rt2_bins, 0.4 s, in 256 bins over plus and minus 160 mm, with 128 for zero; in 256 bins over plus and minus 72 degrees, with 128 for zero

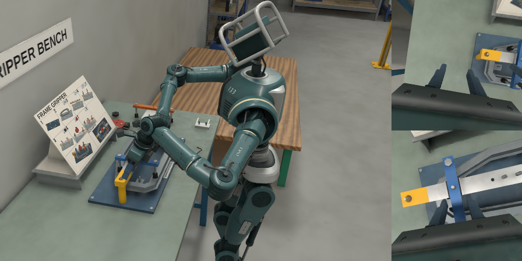R 481 111 149, 42 -7 -91, -18 -98 0, 45. L 482 344 256, 40 3 -92, -22 -97 -13, 49. Base. Camera 259 1423 1086, 0 -86 -51, -100 -2 5

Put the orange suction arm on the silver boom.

0 127 110 152 128 128 128 151 128 128 128 128 128 128 141 128 128 128
